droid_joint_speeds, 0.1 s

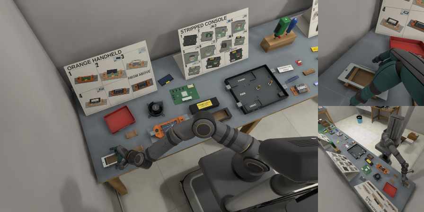R joints -38 67 43 81 58 -44 -20, 351 560 26, 1 63 -78, 100 -2 0, 61, tips 13 -11 103, 13 89 104, 5 36 62. Torso joints 535. Base. Camera -50 472 1244, 42 -17 -89, -38 -92 -1

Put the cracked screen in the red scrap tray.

[0.56, -0.58, 0.08, 0.94, -0.23, 0.08, 0.40, 0.35, -0.001, 0.046, -0.001, 0.000, -0.051, -0.010, 0.000, 0.000, 0.000, 0.000, 0.000, 0.000, 0.00]
